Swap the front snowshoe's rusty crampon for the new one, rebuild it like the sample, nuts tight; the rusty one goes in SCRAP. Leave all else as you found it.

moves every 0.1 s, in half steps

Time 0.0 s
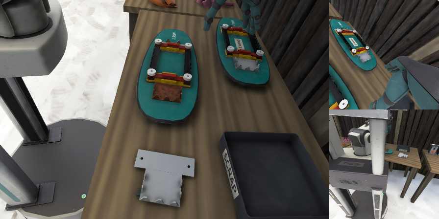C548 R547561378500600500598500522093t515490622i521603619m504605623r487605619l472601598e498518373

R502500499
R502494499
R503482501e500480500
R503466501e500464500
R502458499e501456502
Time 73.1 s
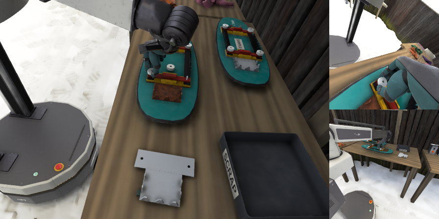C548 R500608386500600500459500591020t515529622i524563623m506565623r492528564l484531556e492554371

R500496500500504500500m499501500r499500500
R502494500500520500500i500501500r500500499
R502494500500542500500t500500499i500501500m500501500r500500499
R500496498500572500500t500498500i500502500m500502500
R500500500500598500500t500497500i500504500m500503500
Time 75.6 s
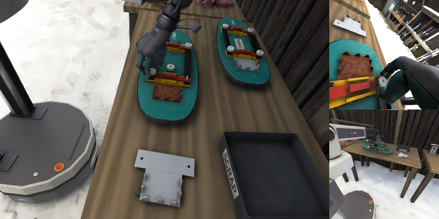C548 R500608386501600500424501435031t515525622i524571623m506571623r492532578l482532570e494553409

hold
hold
hold
Rt500502500i500497500m500497500
Rt500504500i500495500m500495500
Ri500495500
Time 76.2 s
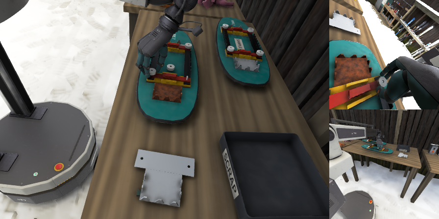C548 R500608385500600501420500439027t515526622i524568623m506568623r492532578l482532570e496554408

Rt500504500i500495500m500495500
Rt500499500i500495500m500495500
Ri500494499m500498500
Rt500504499i499498500m500498499
Rt501511498i499496499m500496498r500499496l501500498
Rt501516496i498493498m500493497l502499496
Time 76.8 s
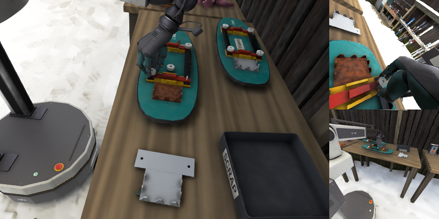C548 R500608385500600501421500439021t515528622i524564623m506564623r492531576l482532569e496554408

Rt501514496i499492498r500499496
R502500500500490500500t501514496i499491498m500492497r500499496l502499496
R502500500500466500500r500499496l501499496
R502500500500438500500r500499496l501499496
R502500500500410500500i498491498r500499496l501499496
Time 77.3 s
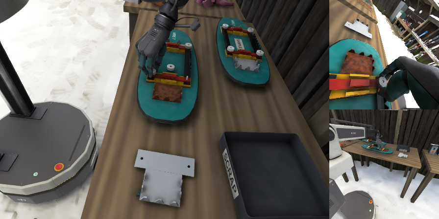C548 R500608386500600501446501416020t515529622i524563623m506564623r492530571l483530562e490553411

R500500500500394498500r500499496l501500497
R500500502500390498500r500499496l501500498
R500500500500388498500r500499496l500501498
R500502500500388498500
R499502502500388498500r500500496l500501499
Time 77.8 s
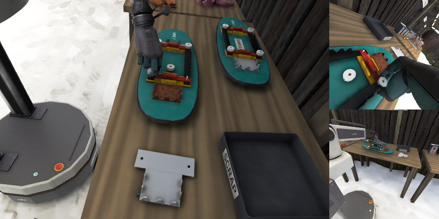C548 R500608386499600501537501407020t516529622i524563623m506564623r492528567l483530558e463553412

R498502500501392498500
R498502500501396498500
R500500500501398498500
R500500500502400500500
R498502500502400500500
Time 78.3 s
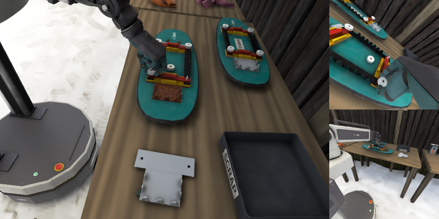C548 R500607386499600500598501480020t515529622i524564623m506565623r492529565l483531557e449552395

R498502499501400498500
R500500498504396499500
R500500500504390501500
R500500498502386500500
R500500498502388500500
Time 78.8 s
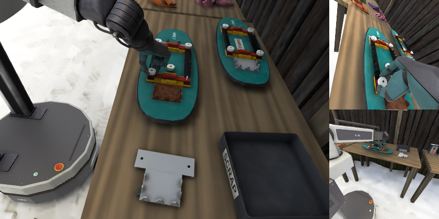C548 R500608386500600499569501572020t515529622i524563623m506565623r492529565l483531557e461553374

R500500498502388501500
R501500498503388503500
R501500498503388503500
R501500498500390502500
R501500498500426502500
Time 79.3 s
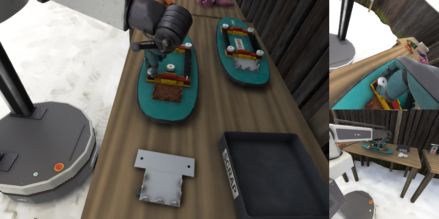C548 R500608386501600500464501593020t516529622i524563623m506564623r492529565l483531557e488553369

R502500500501472504500
Rt500512496i499493498m500494498r499500498l501500500
Rt499509497i499494499m500495499
Rt499508498i499495499m500496499r500500498
Rt500504499i500498500m500498499r500500499l500500501
Rt501500500i500500499m500500499r500500501
R500498498i500501500m500501500
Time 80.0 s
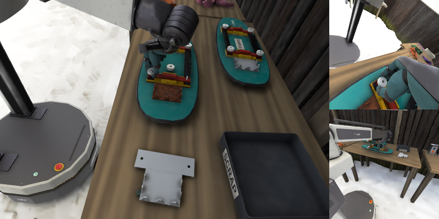C548 R500608386500600500459500591022t515527622i524563623m506565623r492528565l483531557e492554371

R500496498500502500500t501500500i500501500m500501500
R500494500500518500500t500499500i500501500m500501500
R500494500500538500500t500498500i500503500m500502500r500500499
R500496500500566500500t500495500i500506500m500505500r500500502l500500502
R500500500500594500500t499497500i500505500r500501506
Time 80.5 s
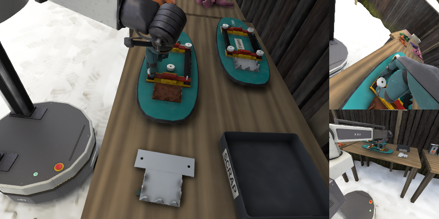C548 R500606386499600500497500600030t516524622i524569624m506569623r492528567l483531558e485552368

R500500500500608500500t499499500l500501508
R500500500500612500500r499502508
R500500502500614498500i500501500r499502507l500501507
R500500502500612498500r499502504l499501504
R500500500500614498500r500501502l500501502
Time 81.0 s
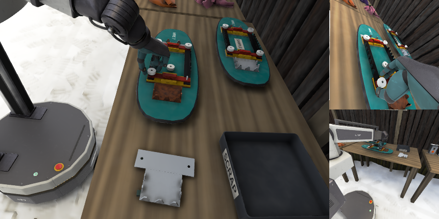C548 R500606386499600501580501559032t515524622i524571623m506571623r491531577l482532567e458552376

R502500500498614499500r500500501l500501504
R502500501498608499500r500500501
R502500501498602499500l500500502
R502500500498598499500l500500501
R504500499498596500500
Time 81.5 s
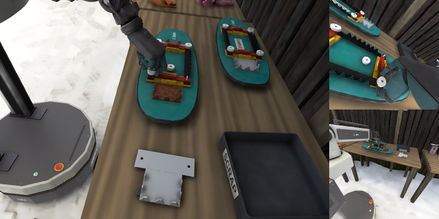C548 R500606386500600502590501455032t515524622i524571623m506571623r491531578l482532570e449552398

R504500501498600500500
R504500499496606501500
R503500497496610501500
R503500497499612502500
R503500497499614502500
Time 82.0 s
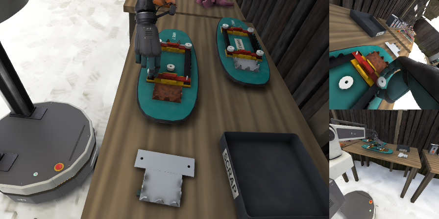C548 R500606386501600502508502400032t515524622i524571623m506571623r491531578l482532570e466552413

R501500498499614502500
R502502500499614504500
R502506500499612504500
R502506500499598504500
R501502498501556504500
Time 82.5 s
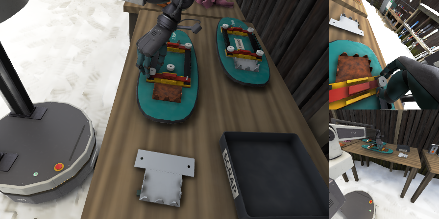C548 R500608386501600500422501437032t515524622i524571623m506571623r491531578l482532570e494553409

hold
R500500500500502502500
hold
R502500500
hold
hold
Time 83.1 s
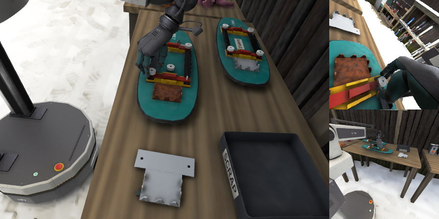C548 R500608386500600500420500440032t515524622i524571623m506571623r491531578l482532570e496553408

R501500498
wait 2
Rt500502500i500496500m500499500
Rt500505500i500492500m500495500
Rt500506500i500491499m500494500
Rt500505500i500492499m500494500
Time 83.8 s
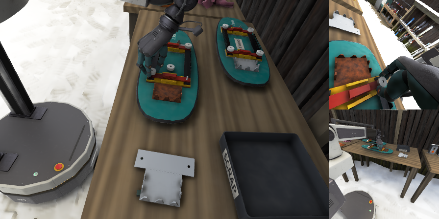C548 R500608385500600500420500440022t515528623i525564623m506566623r491531578l482532570e496553408

Rt500501500i499498500m500494500
Rt500504499i499497500m500498499
Rt501510497i498495499m500496498r500499497l501500498
Rt502514495i499493498m500495497r500499496l501499496
Rt501511497i499494499r500499496l502499496
R502500500500482500500i499493499r500499496l502499496
R501500498500456498500r500499496l501500496
R500500500500428498500t501509497r500499496l501499496
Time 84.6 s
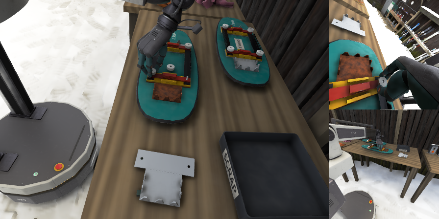C548 R500608385500600500431500428020t515529622i524564623m506565623r492530573l483531564e492553410

R500500500500406500500t501510497i499494499r500499496l501499496
R502500500500392500500t501511496r500499496l501500496
R500500500500388500500t501513495i499493498m500494498r500499496
R500500500500388498500t501515495r500499496
R500500500500388498500i498492498r500500496l500500498
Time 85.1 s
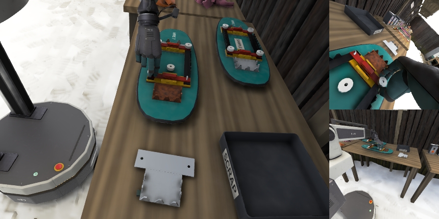C548 R500608386499600501523501403020t515529622i524563623m506565623r492528568l484531558e466553413

R500500500501390498500r500500496
R500500500501392498500t501514496m500493498
R500500500501396498500r500500497
R500500500501400498500
R500500498501402498500
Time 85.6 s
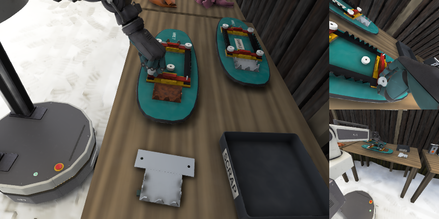C548 R500607386499600500595501468020t515530622i524564623m506565623r492528565l484531556e450552398

R500500498502402500500
R500500498502398500500
R500500500504392499500t500512496i499491498r500501498
R502500500504388499500
R501500498502388501500
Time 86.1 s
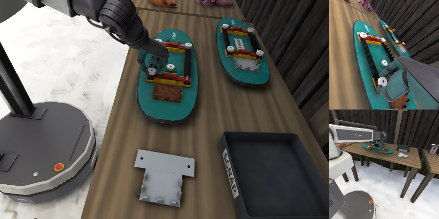C548 R500607386500600499579500562020t515530622i524563623m506565623r492529565l484531556e458553376

R501500498502390501500
R501500498502388501500
R501500498502388501500
R501500498500388502500
R501500498500400502500
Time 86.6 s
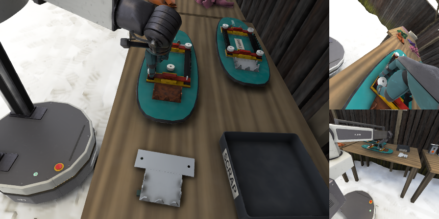C548 R500608386501600500484501599020t515530622i525563623m506565623r492529564l484531556e485553368

R501498498501442504500
R502498500501480504500
hold
Rt500511497i498493499m500494498
Rt500506498i499496499m500497498
R500500498t500502500i500499500m500499500r500500499
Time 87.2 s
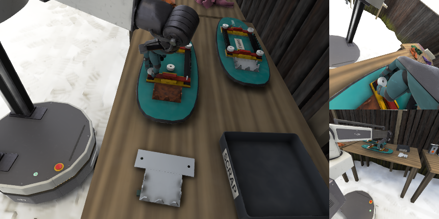C548 R500608386500600501459499591020t515529622i524564623m506565623r492529564l484531556e492553370

R500500498500502500500t500499500i501500500m500501500r500500501l500500501
R500496498i500501500r499500500l499500500
R500494498500506500500i500501500m500501500r500500499l500500499
R502494500500522500500t500499500i500502500r500500499l501500500
R502496500500544500500t500497500i500504500m500503500l501500500
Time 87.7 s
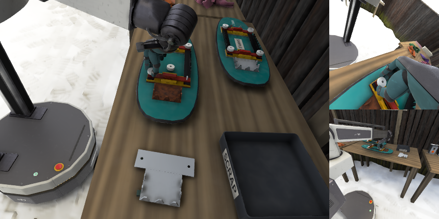C548 R500607386500600500466500594024t515528622i525566623m506567623r492529565l483531556e490553369

R500498500500576500500t500496499i499506499m500504499r500500503l500500506
R498500500500600500500t500497500r499501506
R498500500500610500500l499501510
R500500502500614500500i499501500l500501505
R502500501500614498500r500501503
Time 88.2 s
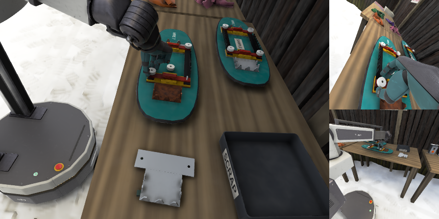C548 R500606386499600501554500584033t515524622i524571622m506571622r491530572l482531564e467552371

R502500500500612498500r500501503l500500505
R500500500498614499500r500501503
R500500502498612500500r500501503
R502500501498606499500r500501503l500501502
R502500501498600499500r500500502l500501502
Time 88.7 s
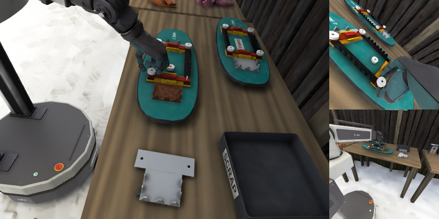C548 R500606386499600501600501495033t515524622i523572623m506571622r492531577l482531569e450551391

R502500501498598499500
R504500499498598499500l500501502
R504500499498602500500
R504500499497608503500
R503500497497612503500
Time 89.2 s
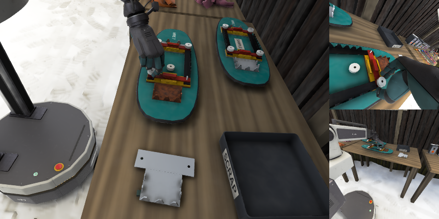C548 R500606386500600502553502415033t515524622i523572623m506571622r492531578l482532571e458551410

R503500497496612501500
R502500500499612502500
R502500500499614504500
R504502499499614504500
R503506497500614502500
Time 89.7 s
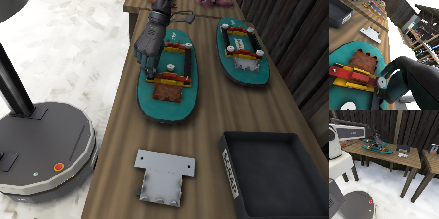C548 R500607386501600501450501414033t515524622i523572623m506571622r492531578l482532571e486552413

R501506498501586504500
R500502498499540504500
hold
hold
R502500500
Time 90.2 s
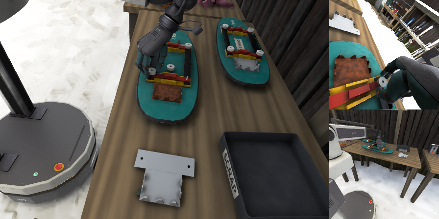C548 R500608385500600500420500440033t515524622i523572623m506571622r492531578l482532571e496553408

Rt500504500m500498501
Rt500506500i500498501m500496501
Rm500496500
Rt500505500i500496500m500494500
Rt500500499i500493500m500494500
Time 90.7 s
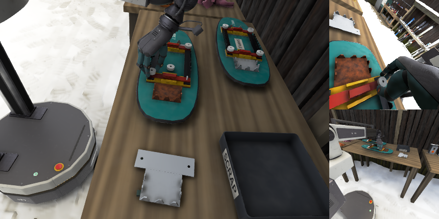C548 R500608385500600500420500439024t515529623i523568623m506566623r492531578l482532571e496553408

Rt500499500i500492499m500499500
Ri500493499
Rt500501500i500499500m500497499
Rt501507498i500497499m500494498r500500498l501500499
Rt501512497i499495499m500492498r500499496l502499496
R502500500502488500500t501511497
R502500500502464500500i499495499r500499496l502499496
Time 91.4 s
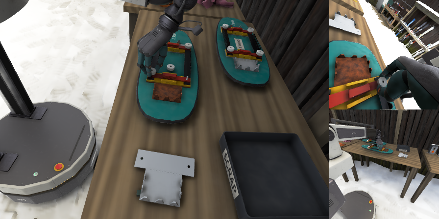C548 R500608385500600500421500438020t515529622i524563623m507565623r492531576l482532568e495553408

R502500500500434500500m499492497r500499496l502499496
R502500500500408500500t500510497i499494499r500499496l501499496
R502500501500392498500t500511497i499494499m500491497r500499496l501499496
R500500502500388498500t500513496i499493499m500491497r500499496l501500497
R500502502500388498500r500499496l501500497
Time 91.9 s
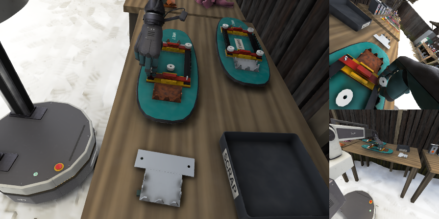C548 R500607386499600501498501400019t516529622i524563623m506564623r492529570l484530561e473553415

R500502500500388498500m500491496r500499496
R498502500501388498500t499513495r500499496l500500498
R498502500501388498500
R498502500501392498500r500500497l500501499
R498500500501398498500
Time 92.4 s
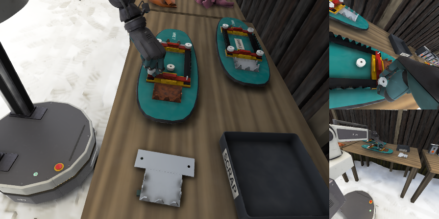C548 R500607386499600501586501449019t515530621i524562623m506565623r492528566l483530558e451552402

R498500500501402498500
R498502499501400498500t500512496r499501498
R500500498502398500500
R500500498502394500500
R500500498502390500500
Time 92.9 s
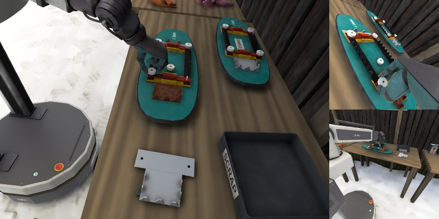C548 R500607386499600499591501541019t515529621i524562623m506565623r492529565l483531557e454552381

R500500498502388500500
R501500496502388501500
R501500496502388501500
R501500498502388501500
R501500498503386503500
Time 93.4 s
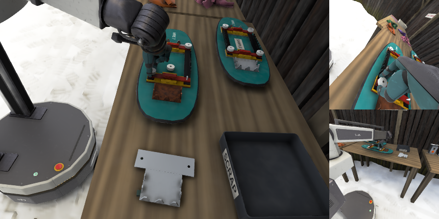C548 R500607386501600499508500600019t515529621i524562623m507564623r492529565l483531557e478553368

R503498497501394504500
R503496497500436502500
R501494498500478502500
hold
R502498500
